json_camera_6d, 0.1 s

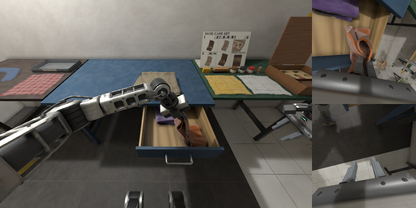R 512 117 424, 0 64 77, 0 -77 64, 40. L 129 68 487, 56 59 58, 83 -39 -40, 7. Base. Head 0 45. Camera 1245, 0 -71 -71
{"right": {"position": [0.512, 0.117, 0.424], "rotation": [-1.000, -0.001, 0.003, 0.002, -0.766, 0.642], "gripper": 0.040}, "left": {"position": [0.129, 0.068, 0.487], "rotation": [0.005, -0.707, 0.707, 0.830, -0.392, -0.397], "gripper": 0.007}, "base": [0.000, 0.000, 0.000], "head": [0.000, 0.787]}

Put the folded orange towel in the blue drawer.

{"right": {"position": [0.512, 0.117, 0.424], "rotation": [-1.000, 0.000, 0.003, 0.002, -0.766, 0.642], "gripper": 0.040}, "left": {"position": [0.114, 0.076, 0.495], "rotation": [0.003, -0.709, 0.706, 0.839, -0.382, -0.387], "gripper": 0.004}, "base": [0.000, 0.000, 0.000], "head": [0.000, 0.786]}
